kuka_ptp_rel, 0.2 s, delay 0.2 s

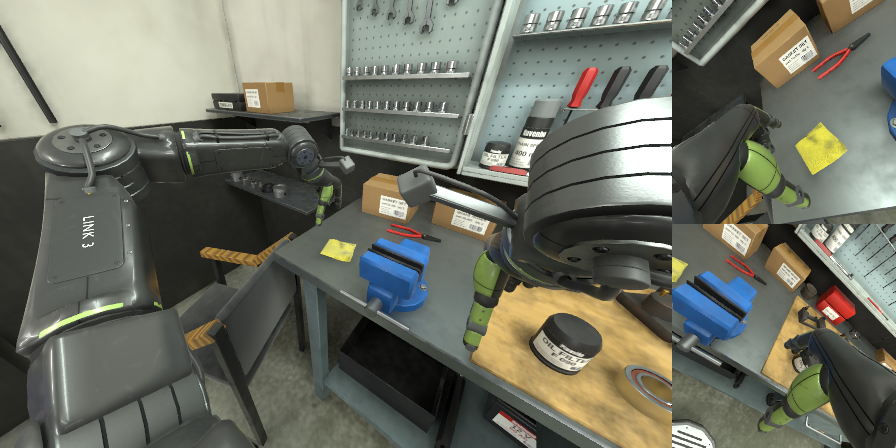R joints 123 15 -82 114 -90 98 -81, 360 23 1142, 0 0 -100, 100 0 0, 96, tips 15 -12 123, 21 106 124, 4 106 125, -13 107 122, -28 104 102. L joints -30 121 33 96 94 -57 38, 523 402 1081, -1 1 -100, -99 -17 1, 70, tips 15 12 123, 15 -103 125, 6 -43 74, -10 -40 66, -22 -39 59. Torso joints 389. Camera 93 56 1381, 68 51 -52, 60 -80 0

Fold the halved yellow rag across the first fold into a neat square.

R: PTP_REL {A1 0.09, A2 -0.04, A3 0.07, A4 0.11, A5 0.08, A6 0.06, A7 0.15}
L: PTP_REL {A1 0.13, A2 -0.17, A3 0.10, A4 -0.05, A5 0.31, A6 -0.13, A7 -0.05}
L: GRIP(70.5)
